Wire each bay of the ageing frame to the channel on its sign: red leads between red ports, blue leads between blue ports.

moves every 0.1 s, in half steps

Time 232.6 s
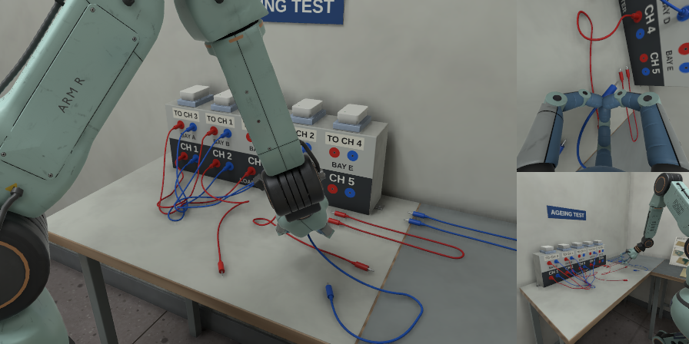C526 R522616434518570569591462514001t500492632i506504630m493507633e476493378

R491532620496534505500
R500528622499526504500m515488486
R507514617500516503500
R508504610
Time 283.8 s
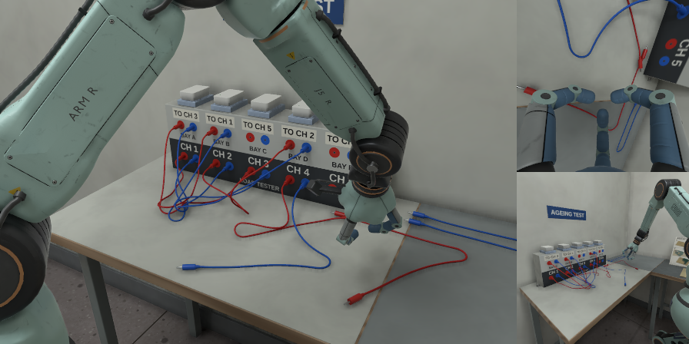C526 R548613423509588547574462556025t500479633i518510633m482510633e483497374

R499512551507582504500
R501516552507580504500
R500522557509580505500
R499528561512584505500
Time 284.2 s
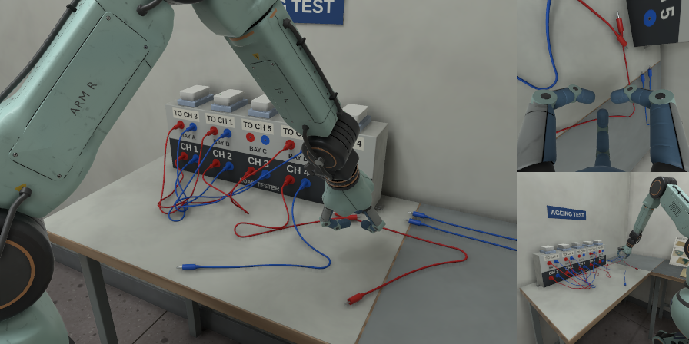C526 R548616432531586540592463508025t500479633i518510633m482510633e478497382

R497530563514582501500
R497528554513566497500
R496524546514552496500
R496522543514546496500
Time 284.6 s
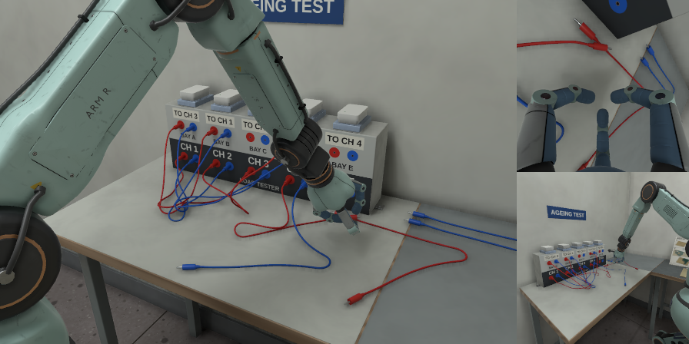C526 R548623445551582525580466451025t500479633i518510633m482510633e476503394

R495524550512542495500
R487528562511538496500
R484526567508528496500
R483518561
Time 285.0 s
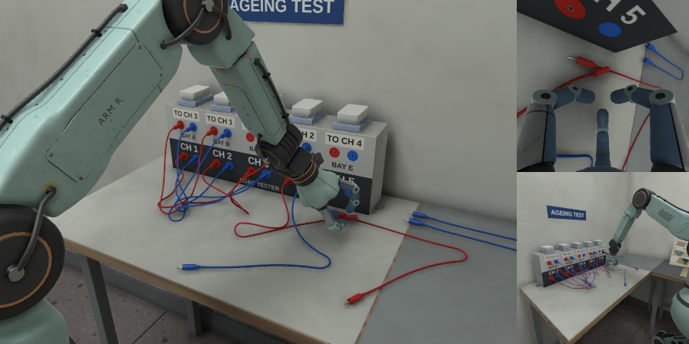C526 R546629457559579516562469428025t500479633i518510633m482510633e474512405

R488510539
hold
hold
R500500500
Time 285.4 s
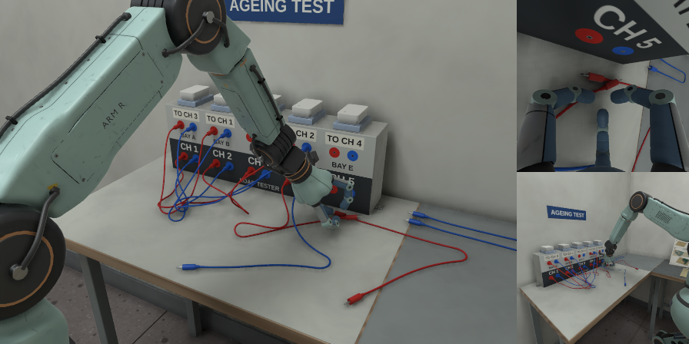C526 R544630462560579516561468427025t500479633i518510633m482510633e474514407

hold
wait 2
R501506506502502501500t500501500i499500500m501500500
R504512511502504501500t500504498i495497497m505497497
R504516514500506500500t500501500i499500500m501500500
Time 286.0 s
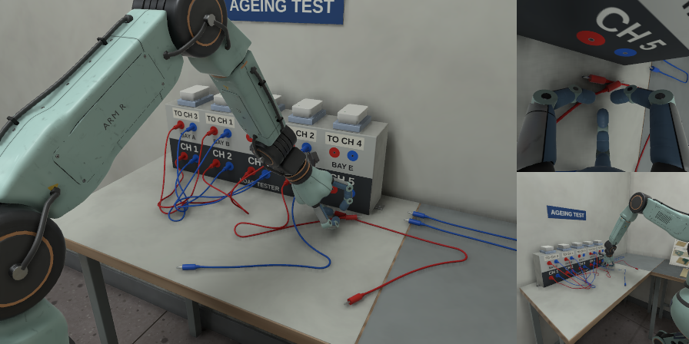C526 R544631463559579516561469427025t500480633i518510633m482510633e474516408

R501516514t500504498i494497497m506497497
R501518508502502501500t500499501i501501501m499501501
R500520503t500503499i496497498m504497498
R500516500t500499501i502501502m498501502
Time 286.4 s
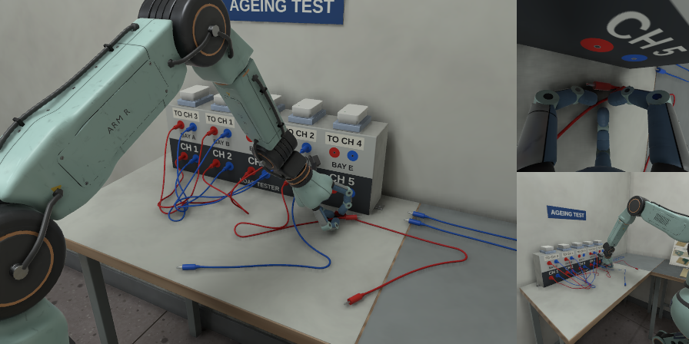C526 R545635465559579515559470425017t500483631i514508631m486509631e475519410

hold
R501514498498500499500t500497503m496500503
Rt500503502i496498501m501497502
hold
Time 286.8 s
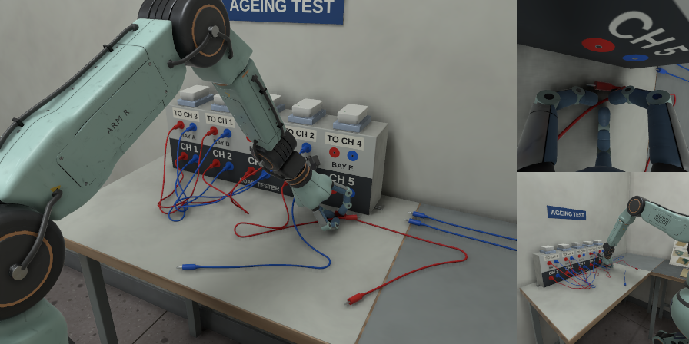C526 R545635466559579515558470424017t500484631i515509633m487510631e475519410

Rt500505501m502496501
Rt500505500i495497499m503495500
Rt500505500i495497499m503495500
Rt500504500m503496500
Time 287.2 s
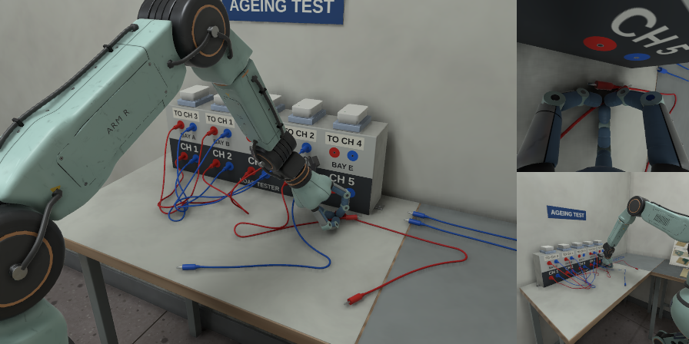C526 R545635465559579515558470425004t500490632i509505633m492508632e475519410

Rt500504500i496497500m503496500
Rt500504500i496498500m503496500
Rt500505500i495497499m503495500
Rt500505500i494497499m499497500
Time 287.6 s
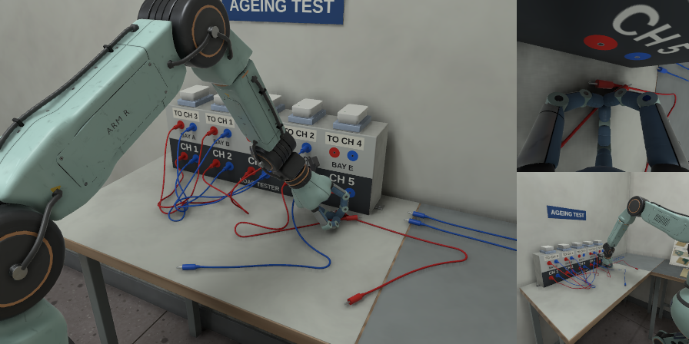C526 R544635465560579514558470425000t500493633i507504635m494507634e475519411

Rt500503498i495497496m502495497
Rt500507494i488493490m509491491
Rt500512491i483490484m515488486
Rt500513490i481489482m516487485
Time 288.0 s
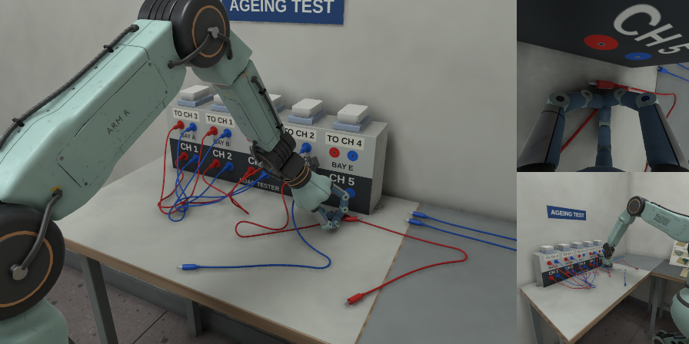C526 R545635465560579514558469425000t500494633i507504635m494507633e474519411

hold
hold
hold
hold
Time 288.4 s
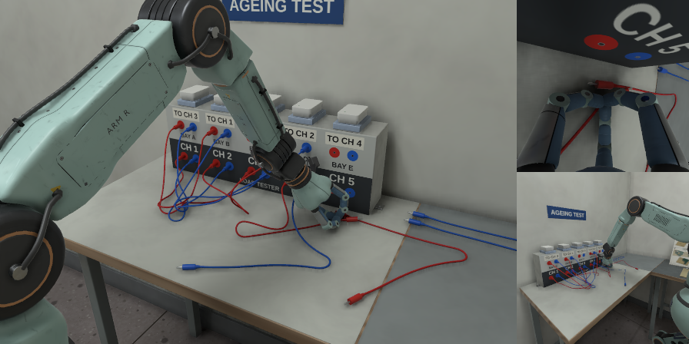C526 R545636465560579515558470425000t500494633i506503635m496507633e475519411

R503506500
R501502498
R502502488
R503502477500502500500
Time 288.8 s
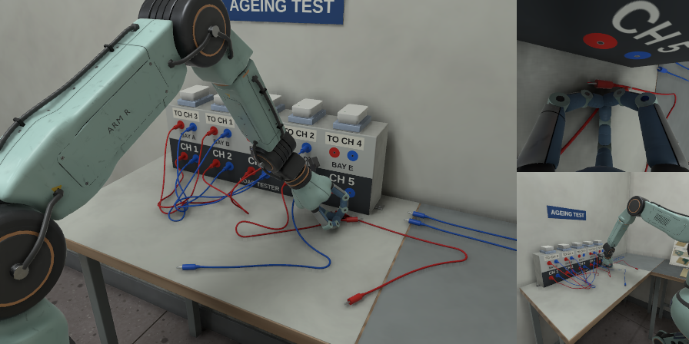C526 R545635465560579515558470425000t500494633i506503635m496507632e475519410

R507502464500512500500
R507502457500520500500
R507502454500526500500
R508502452498528499500
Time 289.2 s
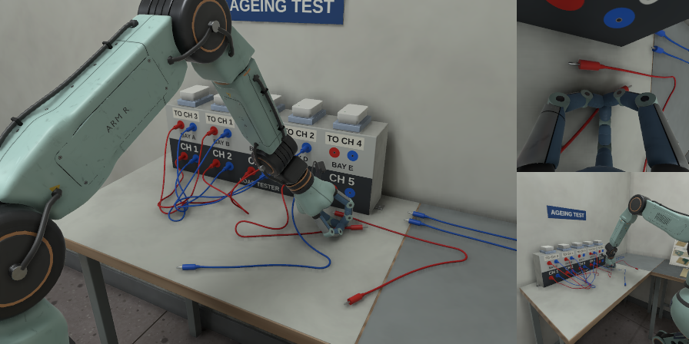C526 R546635456561579507548470418000t500494633i506503635m496506632e475517409

R508502452497528500500
R507502454499526502500
R510504454500526500500
R507502457500526500500i482490483m514488486
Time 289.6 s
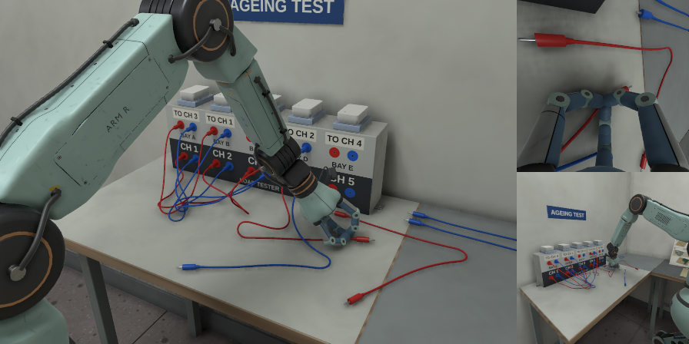C526 R548635446561579495531470410000t500494633i506503635m496506632e476517407

R505502473t500506493i488494488m508492491
R503496490498506499500t500494499i501501495m496499497
R504476498t500486500i511507498m487504500
R509458505500502500500t500485501i513509499m485505501
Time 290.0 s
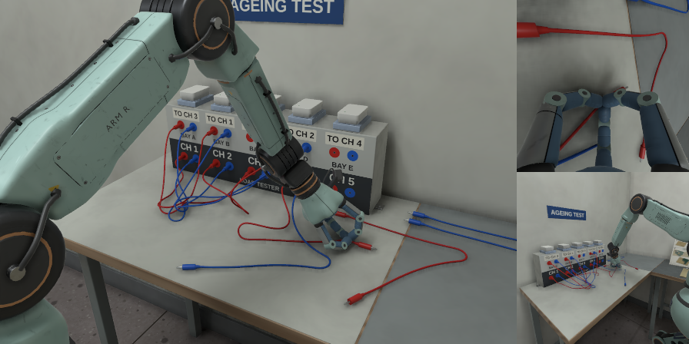C526 R548635442561579490524470408000t500491631i507503632m494506631e476515406

R525456513500512500500t500489501i510507501
R537470518500520500500t500496500i505503501m495502501
R525486513499514502500
hold
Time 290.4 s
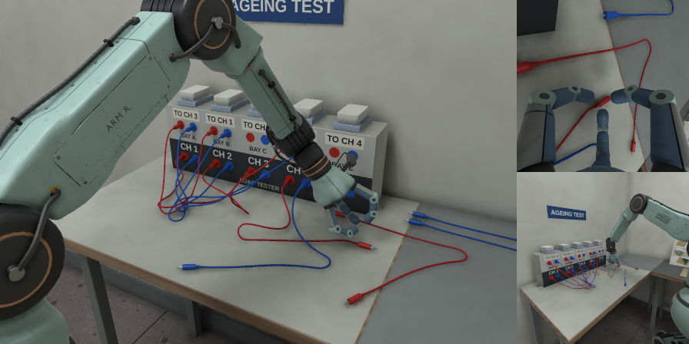C526 R554627445559579484515470406026t500478633i518511632m482510632e477516406

hold
hold
hold
R499514489501510498500t500501500
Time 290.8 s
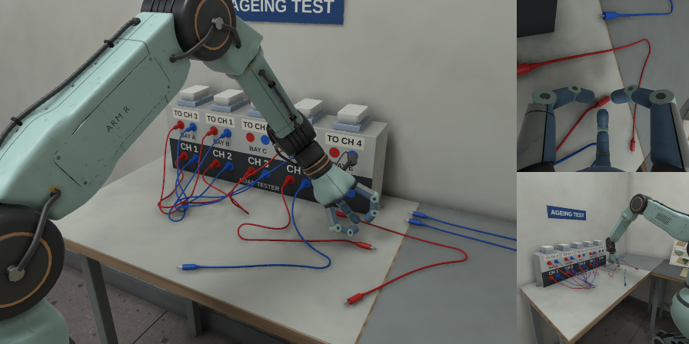C526 R554626445559579484515469406026t500478633i518511633m481510632e477516406

R497528479501522498500t500504498i496497498m504498498
R496532473498524499500t500503500i498499500m502499500
R496532476498522499500t500504498i494497497m506497497
R499530486500514500500t500499501i500500501m499500501
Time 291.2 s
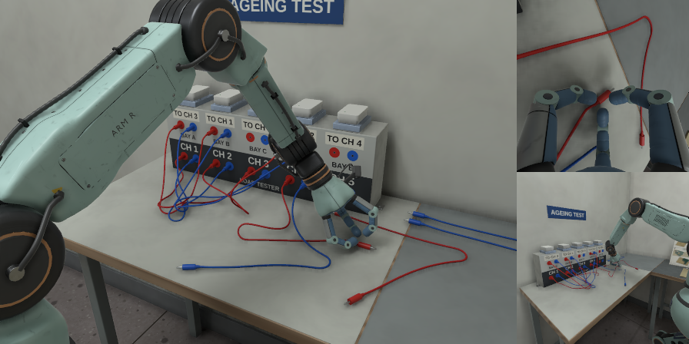C526 R553632440557579475501469405021t500482632i516509632m484509632e479521409

R499526494t500503498i495497497m505497497
R500518500t500499501i502501502m499501502
R501518498m498500502
R500516497t500497503m495500503
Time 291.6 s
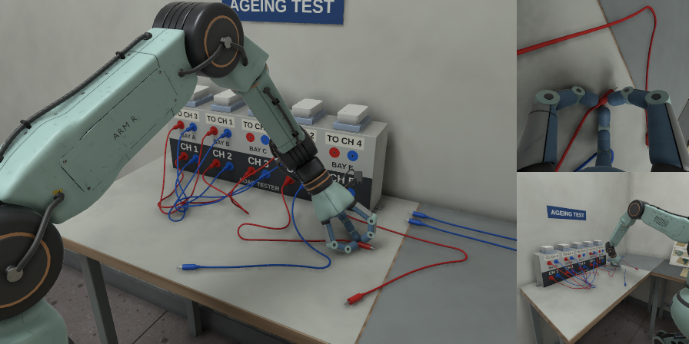C526 R553635439555579474497471404016t500484630i515508632m488510631e480523409

Rt500502503i496498501m500497503
Rt500503502m501497502
Rt500504501
Rt500505500i495497499m502495500
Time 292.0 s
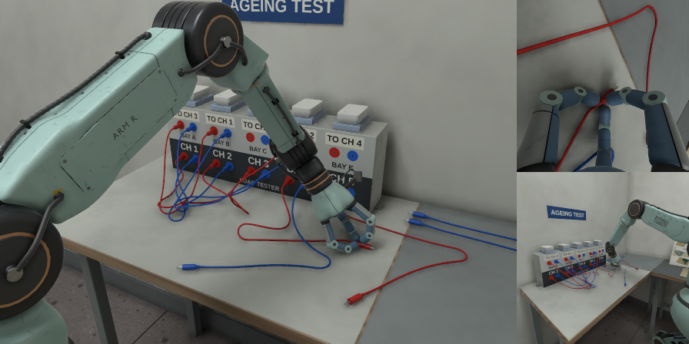C526 R553635439555579474497471404011t500487632i512507633m489510632e479523409

Ri499499499m502495500
Rt500504501m502496501
Rt500501499i497498498m501497499
Rt500502498i495497497m502495497
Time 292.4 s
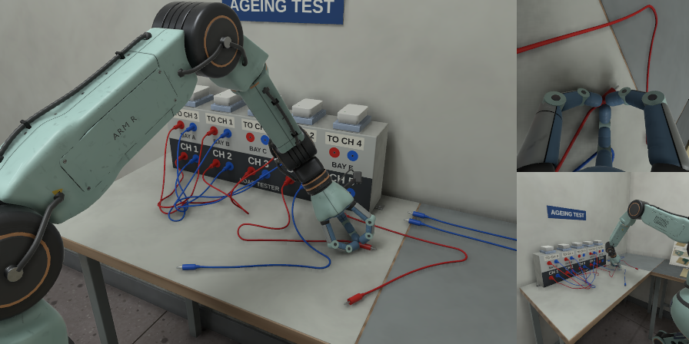C526 R553635439555579474497470405007t500490633i511506632m491509633e479523409

Rt500503498i494496497m503495497
hold
hold
R503496497
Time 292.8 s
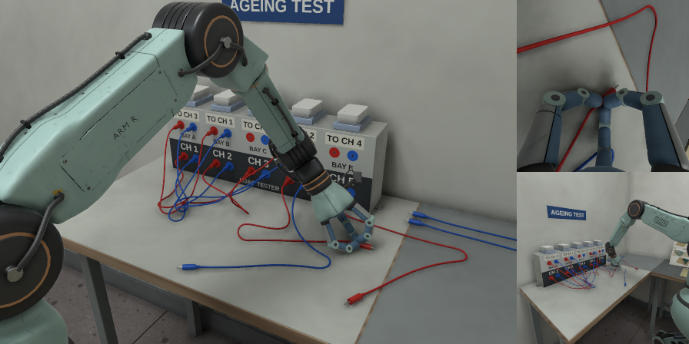C526 R553635439555579474497470405004t500490632i508504630m492508632e479523409

R503476497
R501446498500492500500i498499500m503495497
R493422502500480503500t500504497i497499499m504495496
R477410509503456505500t500505497m505494496
